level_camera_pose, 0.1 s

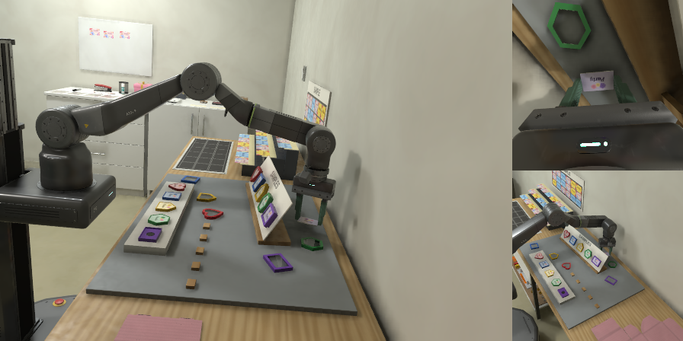R 196 436 1031, 0 100 0, -92 0 39, 56. Base. Camera 487, 3 29 96, 99 -10 0
R549609508500600500408500539056 B500500500

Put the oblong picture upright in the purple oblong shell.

R548596507500600500408500540052
